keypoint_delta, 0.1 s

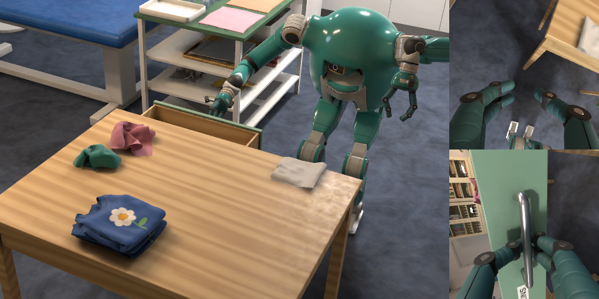R -28 1272 2135, -42 31 -85, 15 95 26, 0, tips 0 -2 143, 12 3 144, -12 3 145. L 609 1058 1851, -19 91 -37, -98 -14 15, 30, tips 0 24 145, 12 -23 147, -12 -23 147. Base. Camera 1978, 1 55 84, 100 -2 0

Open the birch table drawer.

R502500507499500500499500500t500516491i500487494m500487494 L500500500495499501504501500t500501500i500499500m500500500 B500500500
